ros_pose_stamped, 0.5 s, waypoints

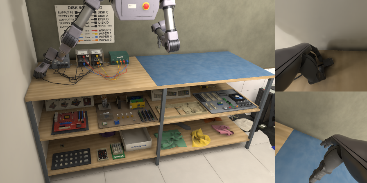R 321 -321 188, 0 0 -100, 94 -34 0, 96, tips 15 -12 123, 26 105 124, 5 106 125, -16 106 122, -40 102 103. L 208 688 -3, 14 9 -99, 64 -77 2, 5, tips 15 -32 108, 22 -60 109, 5 -43 74, -11 -40 66, -27 -38 59. Base. Camera -1475 375 736, 85 -24 -47, -26 -97 3
right_pose: {position: {x: 0.3207, y: -0.3208, z: 0.1876}, orientation: {x: 0.818, y: 0.575, z: 0.002, w: 0.001}}
right_gripper: {position: 0.0960}
right_thumb: {thumb_x: 0.0150, thumb_y: -0.0120, thumb_z: 0.1231}
right_index: {index_x: 0.0259, index_y: 0.1054, index_z: 0.1244}
right_middle: {middle_x: 0.0050, middle_y: 0.1063, middle_z: 0.1253}
right_ring: {ring_x: -0.0161, ring_y: 0.1062, ring_z: 0.1217}
right_little: {little_x: -0.0397, little_y: 0.1020, little_z: 0.1032}
left_pose: {position: {x: 0.2082, y: 0.6884, z: -0.0026}, orientation: {x: -0.938, y: -0.337, z: -0.082, w: 0.019}}
left_gripper: {position: 0.0048}
left_thumb: {thumb_x: 0.0154, thumb_y: -0.0321, thumb_z: 0.1085}
left_index: {index_x: 0.0221, index_y: -0.0604, index_z: 0.1095}
left_middle: {middle_x: 0.0050, middle_y: -0.0434, middle_z: 0.0743}
left_ring: {ring_x: -0.0113, ring_y: -0.0397, ring_z: 0.0665}
left_little: {little_x: -0.0271, little_y: -0.0380, little_z: 0.0593}
base: {forward: 0.0000, left: 0.0000, turn_left: 0.000}

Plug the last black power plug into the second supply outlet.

right_pose: {position: {x: 0.3205, y: -0.3208, z: 0.1875}, orientation: {x: 0.818, y: 0.575, z: 0.002, w: 0.001}}
left_pose: {position: {x: 0.2068, y: 0.6883, z: -0.0028}, orientation: {x: -0.938, y: -0.337, z: -0.082, w: 0.019}}
left_gripper: {position: 0.0000}
left_thumb: {thumb_x: 0.0156, thumb_y: -0.0372, thumb_z: 0.1084}
left_index: {index_x: 0.0219, index_y: -0.0529, index_z: 0.1095}
left_middle: {middle_x: 0.0050, middle_y: -0.0434, middle_z: 0.0738}
left_ring: {ring_x: -0.0115, ring_y: -0.0397, ring_z: 0.0666}
left_little: {little_x: -0.0267, little_y: -0.0381, little_z: 0.0594}
base: {forward: 0.0000, left: -0.0003, turn_left: 0.000}
